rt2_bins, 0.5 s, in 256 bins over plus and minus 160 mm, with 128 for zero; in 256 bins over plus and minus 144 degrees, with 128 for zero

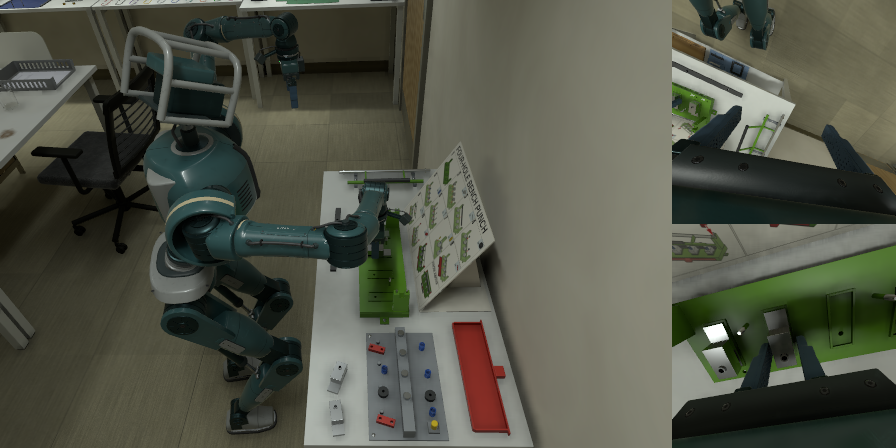R 467 -92 48, 1 -1 -100, -21 -98 1, 35. L 304 321 356, 0 0 -100, 0 100 0, 110. Base. Camera 217 -1004 1007, 11 73 -67, 98 -19 -4

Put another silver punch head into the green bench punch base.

0 126 123 155 128 128 129 177 128 128 128 128 128 128 0 128 128 128
